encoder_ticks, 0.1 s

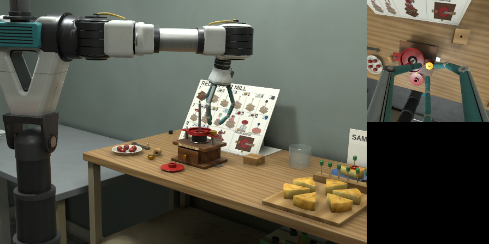R joints 89 75 -93 105 93 -79 166, 534 -440 173, 7 14 -99, -72 -67 -15, 38, tips 0 -26 200, 21 12 199, -22 12 199. Torso joints 507. Base. Camera -1251 -803 566, 94 25 -21, 26 -96 1
3060,2896,992,3237,3109,1152,3940,38,0,-26,200,21,12,199,-22,12,199,507,0,0,2048

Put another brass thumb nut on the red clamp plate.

3105,2898,1032,3264,3139,1070,3914,49,0,-31,199,27,15,199,-26,15,199,507,0,0,2048
